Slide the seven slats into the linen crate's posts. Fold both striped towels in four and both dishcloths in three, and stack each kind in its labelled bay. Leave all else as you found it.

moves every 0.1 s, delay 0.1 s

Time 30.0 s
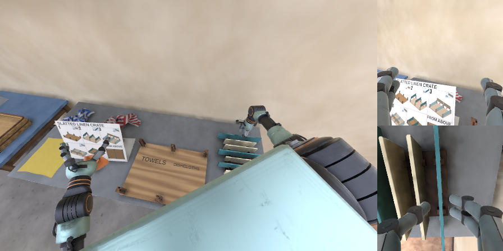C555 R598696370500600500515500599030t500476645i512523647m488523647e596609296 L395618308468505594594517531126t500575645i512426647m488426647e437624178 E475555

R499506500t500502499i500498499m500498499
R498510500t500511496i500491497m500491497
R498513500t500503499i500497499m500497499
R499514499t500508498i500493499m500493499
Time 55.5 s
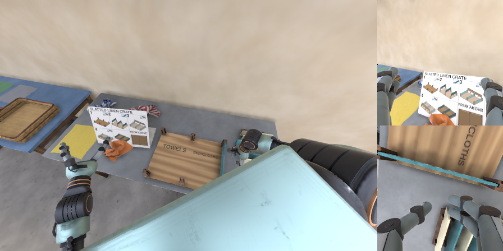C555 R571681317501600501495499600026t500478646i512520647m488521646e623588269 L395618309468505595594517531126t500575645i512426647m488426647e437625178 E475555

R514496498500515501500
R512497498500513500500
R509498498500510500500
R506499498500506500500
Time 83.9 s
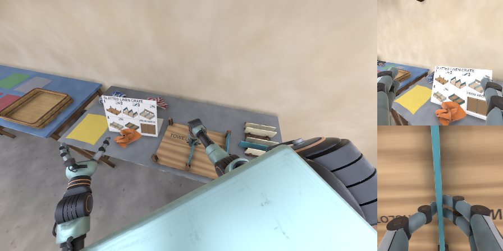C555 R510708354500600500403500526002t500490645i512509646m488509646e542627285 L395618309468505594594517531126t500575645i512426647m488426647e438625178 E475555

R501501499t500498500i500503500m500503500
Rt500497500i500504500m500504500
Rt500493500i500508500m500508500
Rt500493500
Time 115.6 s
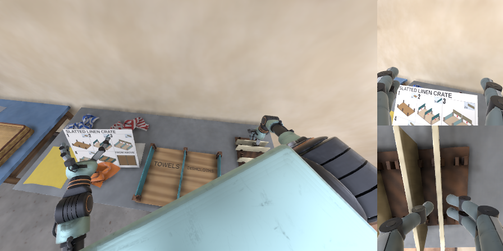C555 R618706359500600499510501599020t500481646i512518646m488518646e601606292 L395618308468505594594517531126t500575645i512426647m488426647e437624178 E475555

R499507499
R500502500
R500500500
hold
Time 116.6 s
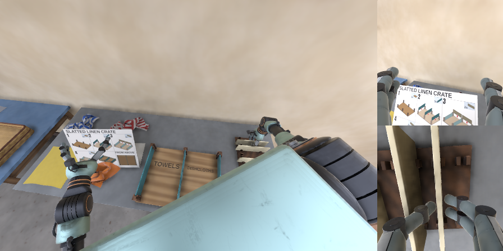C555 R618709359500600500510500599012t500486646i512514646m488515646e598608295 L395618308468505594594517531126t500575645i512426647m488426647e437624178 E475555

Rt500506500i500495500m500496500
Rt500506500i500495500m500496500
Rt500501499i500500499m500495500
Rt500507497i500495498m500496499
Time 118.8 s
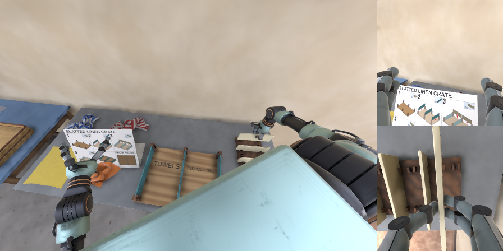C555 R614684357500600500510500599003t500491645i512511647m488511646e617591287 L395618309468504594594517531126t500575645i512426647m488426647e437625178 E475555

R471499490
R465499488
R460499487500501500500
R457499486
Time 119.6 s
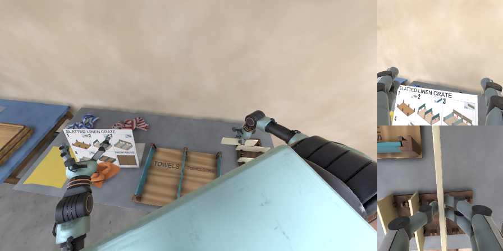C555 R582684347500600502511498599003t500491645i512511647m488511646e616597280 L395618308468505594594517531126t500575645i512426647m488426647e437624178 E475555

R456499489
R458500490501501500500
R461501491
R461501492
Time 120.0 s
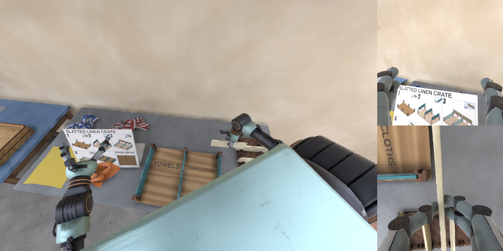C555 R563684343500600503512497599003t500491645i512511647m488511646e605611274 L395618308468505594594517531126t500575645i512426647m488426647e437625178 E475555

R461501493
R461502493501500500500
R460503493
R460503494501501500500
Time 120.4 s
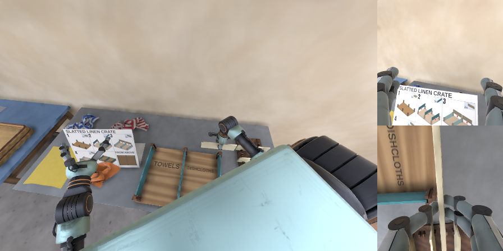C555 R547685340500600504512496599003t500491645i512511647m488511646e588623270 L395618308468505594594517531126t500575645i512426647m488426647e437625178 E475555

R460503495
R464504495
R467504495501500500500
R474502497t500515493m500487494
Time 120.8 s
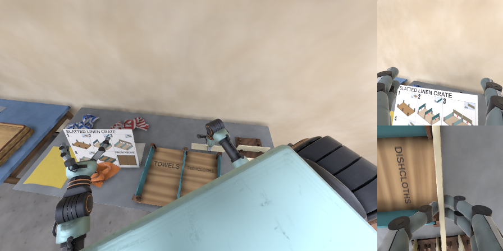C555 R531687338500600504513496599003t500491645i512511647m488511646e569630265 L395618308468505594594517531126t500575645i512426647m488426647e438625178 E475555

R482501497
R490501498
hold
hold
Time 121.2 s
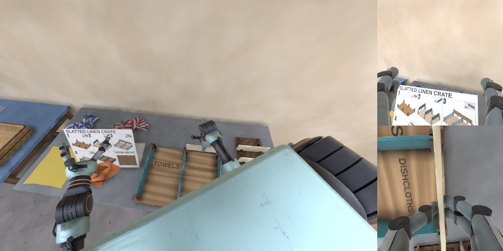C555 R524687337501600505513495599003t500491645i512511647m488511646e558631263 L395618309468505594594517531126t500575645i512426647m488426647e438625178 E475555

hold
R500499500
hold
R500501500
R501502500499501501500
R501502500
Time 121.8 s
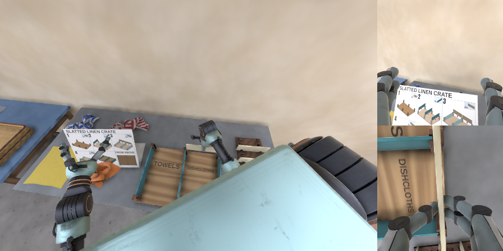C555 R524687338500600505513495599003t500491645i512511647m488511646e558631263 L395618308468505594594517531126t500575645i512426647m488426647e438624178 E475555

R501501500499500502500
hold
hold
R500500499
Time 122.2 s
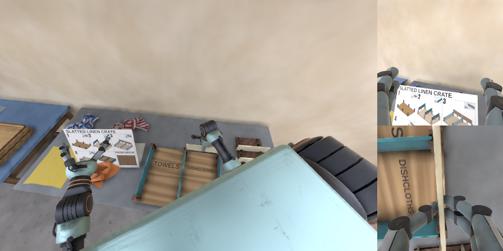C555 R524688338499600504514496599003t500491645i512511647m488511646e560631264 L395618308468505594594517531126t500575645i512426647m488426647e437624178 E475555

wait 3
R500500500
R500502500
R500502500
R500503499
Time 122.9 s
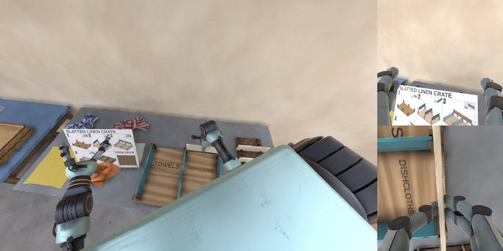C555 R524689338498600504513497599003t500491645i512511647m488511646e560631264 L395618308468505594594517531126t500575645i512426647m488426647e437624178 E475555

R500503499
R500503499
R500503500
R500503500
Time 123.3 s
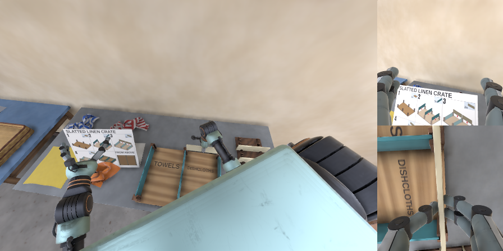C555 R524690338498600504513497599003t500491645i512511647m488511646e559631264 L395618308468505594594517531126t500575645i512426647m488426647e437624178 E475555

R500503500
R500503499
hold
hold
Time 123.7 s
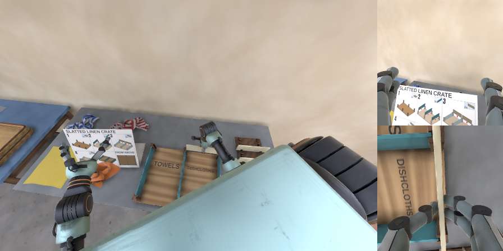C555 R524692338498600504513497599003t500491645i512511646m488511646e559631264 L395618309468505594594517531126t500575645i512426647m488426647e437625178 E475555

R499500500
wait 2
R499499500500500499500
R500499500
R501499499
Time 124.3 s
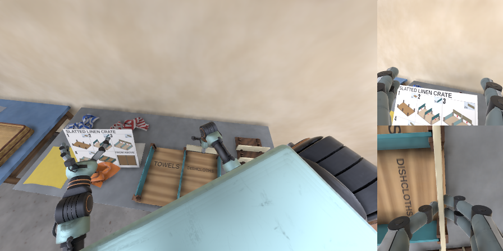C555 R524692338499600504514496599003t500491645i512511646m488511646e559631264 L395618309468505594594517531126t500575645i512426647m488426647e437625178 E475555

R501499499500500499500
hold
hold
hold
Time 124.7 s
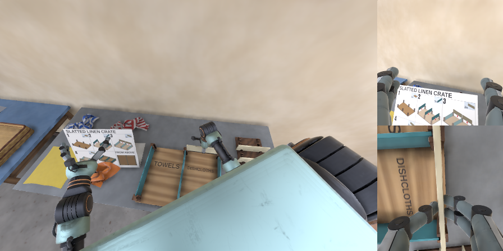C555 R525691338500600504513496599003t500491645i512511647m488511646e559631264 L395618308468505594594517531126t500575645i512426647m488426647e437624178 E475555

R501501500
R500502500
R500503500
R500504499
R501504499
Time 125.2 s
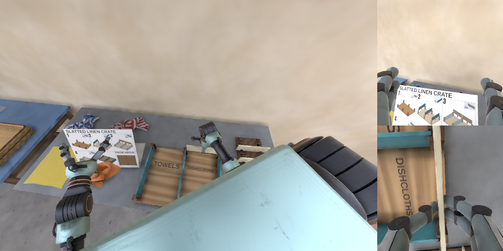C555 R524692338500600504513496599003t500491645i512511647m488511646e559631264 L395618308468505594594517531126t500575645i512426647m488426647e437624178 E475555

R501504499
hold
hold
hold
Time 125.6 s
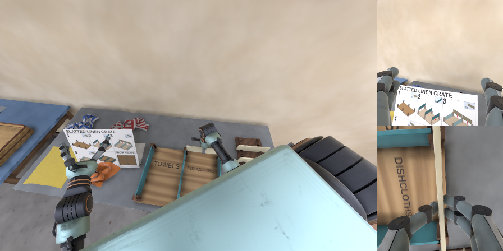C555 R525694338500600504513496599003t500491645i512511647m488511646e559631264 L395618308468505594594517531126t500575645i512426647m488426647e438624178 E475555

R500502500
R500506500
R501509499
R501510499
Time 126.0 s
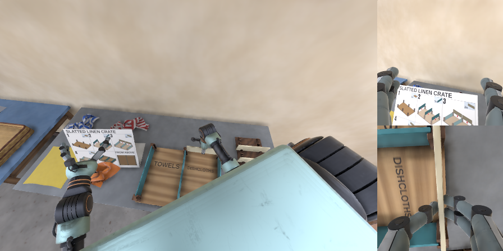C555 R524696338500600504513496599003t500491645i512511647m488511646e558631264 L395618308468505594594517531126t500575645i512426647m488426647e438624178 E475555

R501510499
R500509500
R500508500
R501507500
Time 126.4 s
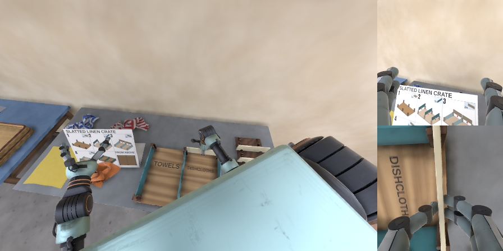C555 R524700338500600504513497599003t500491645i512511647m488511646e558631264 L395618308468505594594517531126t500575645i512426647m488426647e438624178 E475555

R501504499
hold
hold
hold
R500503500
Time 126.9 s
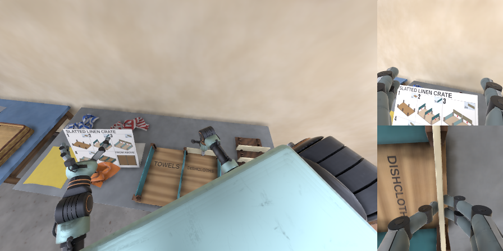C555 R525701338500600504513496599003t500491645i512511647m488511646e558631264 L395618308468505594594517531126t500575645i512426647m488426647e438624178 E475555

R500506500
R501508500
R501508500
R500508500
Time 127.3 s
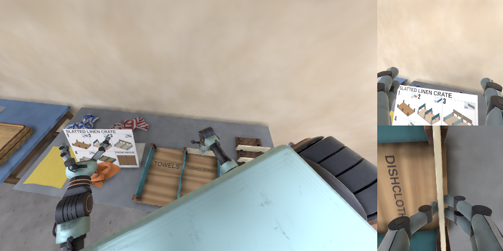C555 R525704338500600504513496599003t500491645i512511647m488511646e557631264 L395618308468505594594517531126t500575645i512426647m488426647e438624178 E475555

R500508499
R501507499
R501505500
R500504500
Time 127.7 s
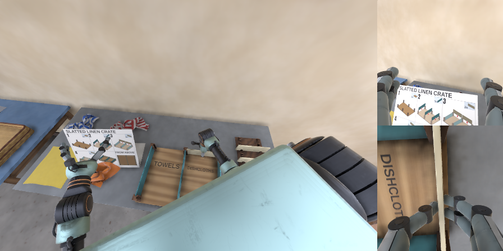C555 R525707338500600504513497599003t500491646i512511647m488511646e557631265 L395618308468505594594517531126t500575645i512426647m488426647e438624178 E475555

R500504499
R500504499
R500505499
hold
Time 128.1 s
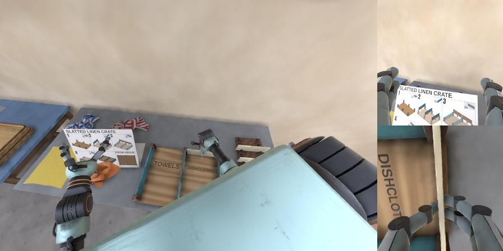C555 R524708338500600504513496599003t500491645i512510646m488511646e556632266 L395618309468504595594517531126t500575645i512426647m488426647e437625178 E475555

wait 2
R501504499t500507497i500493497m500494497
R501503499t500501500i500499500m500499500
R500502499t500499500i500501500m500501500
R500501499t500498500i500503500m500503500
Rt500497500i500504500m500504500
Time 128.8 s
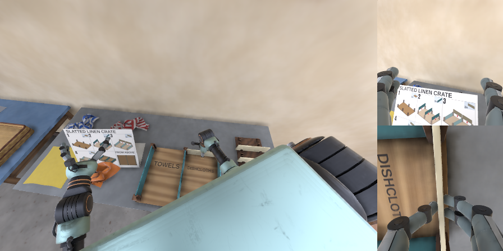C555 R525708338500600504513496599005t500489646i512511647m488512646e557631265 L395618309468505594594517531126t500575645i512426647m488426647e438625178 E475555

R500499499t500491499i500508500m500508500
Ri500506500
Rm500503501
hold
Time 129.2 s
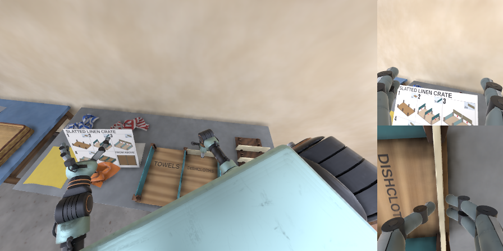C555 R524708338500600504513496599016t500484646i512517647m488517646e556631265 L395618309468505594594517531126t500575645i512426647m488426647e437624178 E475555

hold
R501493499i500499500m500499500
R501485499499500500500t500501501
R501477500
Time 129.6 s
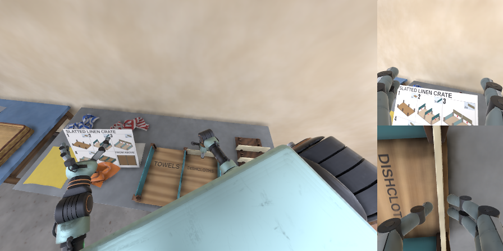C555 R524708338500600504513496599022t500480645i512519647m488519647e557631265 L395618308468505594594517531126t500575645i512426647m488426647e437624178 E475555

R504474501498500500500
R519474503
R536478505498499500500
R548485506
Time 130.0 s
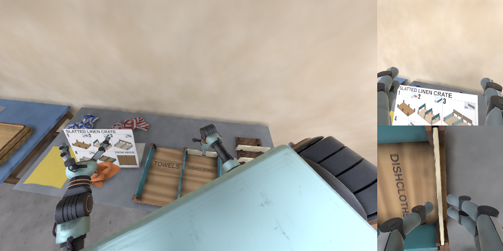C555 R528697338500600502513498599021t500481646i512518647m488519647e562631266 L395618309468505594594517531126t500575645i512426647m488426647e438624178 E475555

R553491506499499500500
R553496506
R551499506
R549501505
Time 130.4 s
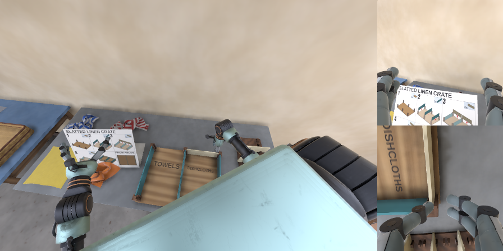C555 R548693341500600500512500599021t500481646i512518647m488519647e583625270 L395618308468505595594517531126t500575645i512426647m488426647e437624178 E475555

R549501505500499500500
R550500505
R550500505
R549500505
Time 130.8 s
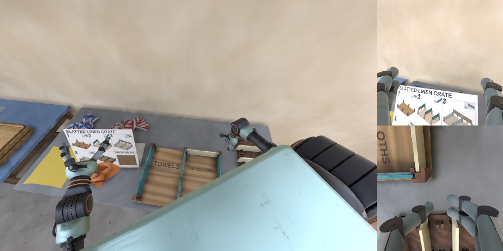C555 R570693343500600500511500599021t500481646i512518647m488519647e602613274 L395618308468505595594517531126t500575645i512426647m488426647e437624178 E475555

R549501505500499500500
R550501504
R548502503
R548505503
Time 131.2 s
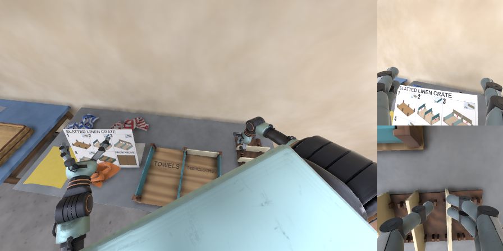C555 R590694345500600500510500599021t500481646i512518647m488519647e613601277 L395618308468505595594517531126t500575645i512426647m488426647e437624178 E475555

R547508502
R541511502
R534512501
R524511500
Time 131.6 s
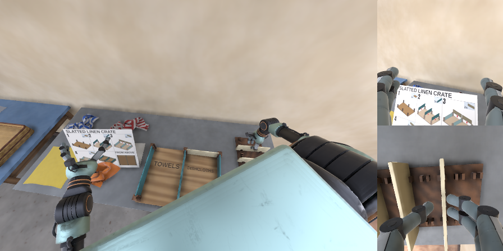C555 R610697347500600500510500599021t500481646i512518647m488519647e616596280 L395618308468505595594517531126t500575645i512426647m488426647e437624178 E475555

R517507500
R508503500
hold
hold
